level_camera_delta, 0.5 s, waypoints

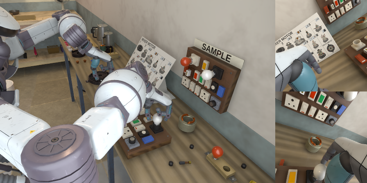R 111 574 686, -2 100 1, 100 2 0, 33, tips 21 21 153, 22 95 155, 8 54 92. L -163 515 945, 0 100 0, -89 0 -45, 31, tips 21 -23 153, 21 -93 155, 9 -55 93. Camera 686, 2 54 84, 100 -4 0

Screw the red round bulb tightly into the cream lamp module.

R510460500499501499501t500500500i500500500m500500500 L499500500500499499501t500501500i500500500m500500500
